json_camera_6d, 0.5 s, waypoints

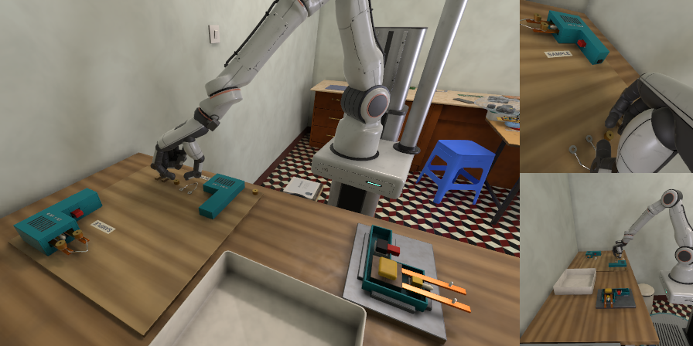R -241 19 742, -5 88 47, -100 -3 -6, 10, tips 24 44 155, 25 89 157, 9 61 105, -14 57 94, -31 56 84. Base. Camera 433, 0 -86 -51
{"arm": {"position": [-0.241, 0.019, 0.742], "rotation": [0.040, 0.469, -0.882, -0.998, -0.029, -0.061], "gripper": 0.010, "thumb": [0.024, 0.044, 0.155], "index": [0.025, 0.089, 0.157], "middle": [0.009, 0.061, 0.105], "ring": [-0.014, 0.057, 0.094], "little": [-0.031, 0.056, 0.084]}, "base": [0.000, 0.000, 0.000]}

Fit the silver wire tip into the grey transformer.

{"arm": {"position": [-0.240, 0.053, 0.746], "rotation": [0.040, 0.469, -0.882, -0.998, -0.029, -0.061], "gripper": 0.010, "thumb": [0.025, 0.044, 0.155], "index": [0.024, 0.090, 0.157], "middle": [0.009, 0.061, 0.105], "ring": [-0.014, 0.057, 0.094], "little": [-0.030, 0.056, 0.084]}, "base": [0.000, 0.000, 0.000]}
